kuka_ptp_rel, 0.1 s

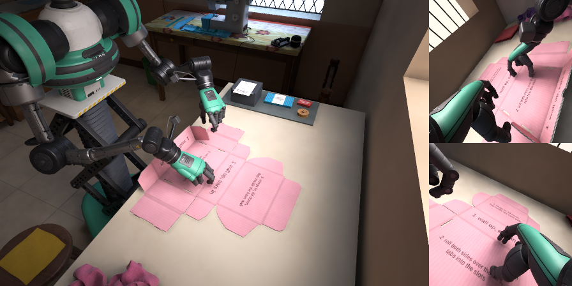R joints 15 14 -19 103 17 -67 27, 517 -95 21, 0 29 -96, 100 3 1, 58, tips 13 11 124, 24 84 126, 6 84 126, -10 40 66, -21 39 59. L joints 24 17 -23 112 34 -83 -4, 481 61 105, 0 -6 -100, -78 63 -4, 35, tips 16 -11 117, 16 -79 108, 6 -43 74, -9 -40 66, -22 -39 59. Torso joints 283. Base. Camera 805 -620 697, -30 69 -66, 92 40 0

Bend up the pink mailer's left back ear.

R: PTP_REL {A1 0.23, A2 -0.34, A3 -0.14, A4 -1.02, A5 -0.85, A6 0.71, A7 0.40}
R: GRIP(88.1)
R: SET_thumb({thumb_x 0.1, thumb_y -5.2, thumb_z 0.3})
R: SET_index({index_x 0.0, index_y 5.9, index_z 0.1})
R: SET_middle({middle_x -0.1, middle_y 7.4, middle_z -1.1})
L: PTP_REL {A1 2.24, A2 0.29, A3 0.10, A4 -3.57, A5 3.90, A6 0.48, A7 -5.33}
L: GRIP(23.8)
L: SET_thumb({thumb_x -0.7, thumb_y -2.3, thumb_z 2.6})
L: SET_index({index_x 1.2, index_y 8.1, index_z -5.8})
L: SET_middle({middle_x 0.0, middle_y 0.0, middle_z -1.9})
L: SET_ring({ring_x -1.0, ring_y -0.4, ring_z -2.2})
L: SET_little({little_x -0.1, little_y 0.1, little_z -2.0})
